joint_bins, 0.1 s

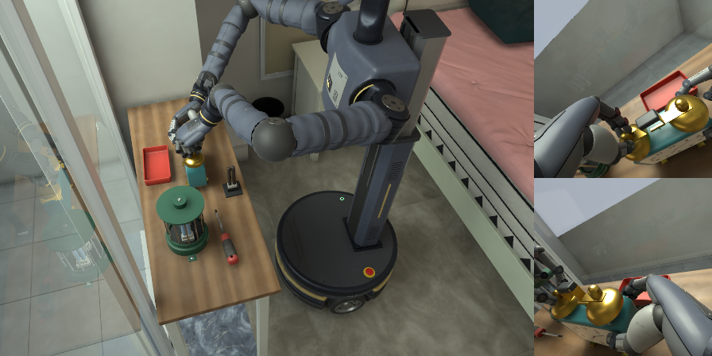R joints 82 47 -115 96 61 9 90, 567 -68 88, -9 88 -46, 99 10 0, 52, tips 15 13 124, 24 80 126, 7 80 125, -10 43 56, -22 42 51. L joints 107 22 -113 105 62 -72 99, 556 49 153, 0 0 -100, -99 -13 0, 9, tips 16 -34 125, 23 -58 125, 6 -59 125, -10 -40 59, -21 -40 53. Torso joints 666. Base. Camera 517 990 1124, -13 -63 -77, -98 18 1

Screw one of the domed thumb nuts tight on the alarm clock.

130 127 125 128 133 130 124 100 128 128 128 128 128 128 128 128 128 128 128 128 128 128 128 127 137 127 128 133 152 89 0 128 128 128 128 128 128 128 128 128 128 128 128 128 128 128 129 128 128 128
